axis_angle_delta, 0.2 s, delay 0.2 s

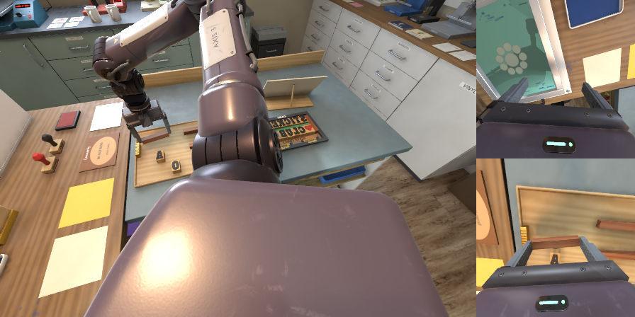R 409 -525 928, 0 0 -100, -86 -52 0, 95. L 507 70 1037, 0 0 -100, 0 -100 0, 110. Base. Head -85 53. Camera 63 -76 1424, 5 -59 -80, -100 -9 0

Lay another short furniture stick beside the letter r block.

right position: -7.7 -6.7 1.1; rotation: 0.02 0.01 -1.00 21.0; gripper: 8.6
left position: -0.1 0.0 0.0; rotation: -0.50 -0.86 0.09 0.1
base: 0.0 0.0 0.0
head: 0.1 0.0
